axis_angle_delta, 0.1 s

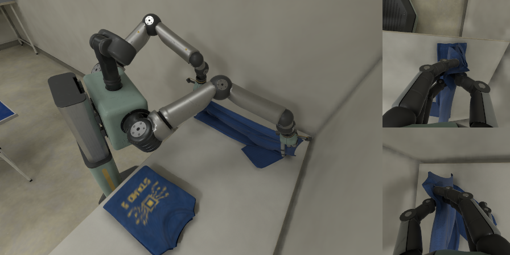R 750 -525 183, 61 -11 -79, -71 -52 -47, 2, tips 0 -22 144, 23 -14 139, 0 -2 145, -23 78 145. L 547 9 177, 14 6 -99, 92 36 15, 0, tips 0 14 142, 23 14 139, 0 -3 148, -23 9 142. Base. Camera -84 -709 942, 43 53 -74, 82 -56 7

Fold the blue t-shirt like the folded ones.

right position: -1.2 -0.5 -1.4; rotation: 0.02 0.95 -0.32 3.1; gripper: 0.0; thumb: 0.0 2.8 -1.4; index: 0.0 -0.7 -0.5; middle: 0.0 -2.1 -1.3; ring: 0.0 0.0 0.0
left position: -1.3 -0.5 -1.4; rotation: 0.50 -0.86 0.02 1.2; thumb: 0.0 -2.0 -1.0; index: 0.0 0.1 0.0; middle: 0.0 2.0 -1.0; ring: 0.0 0.7 -0.4
base: 0.0 0.0 0.0
